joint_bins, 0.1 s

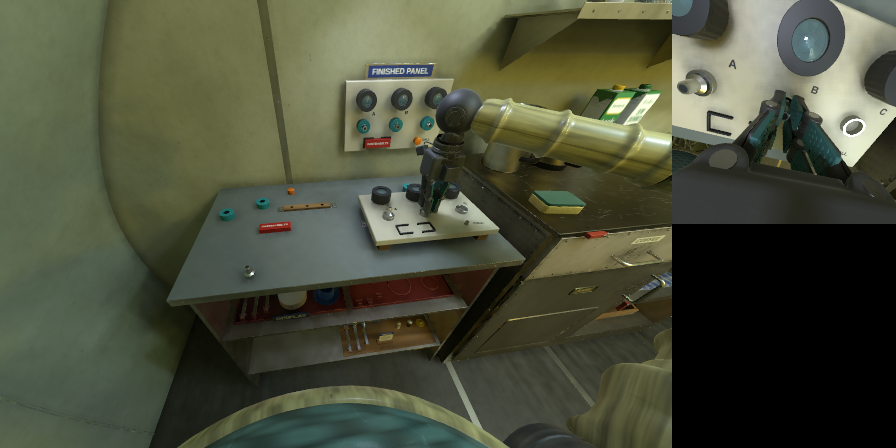R joints 125 66 72 118 -71 -96 50, 604 -336 82, 0 0 -100, 1 -100 0, 9. Torso joints 399. Base. Head -8 40. Camera 134 -12 437, 76 -11 -64, -14 -99 0

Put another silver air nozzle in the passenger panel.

128 128 128 128 128 128 128 64 128 128 128 128 128 128
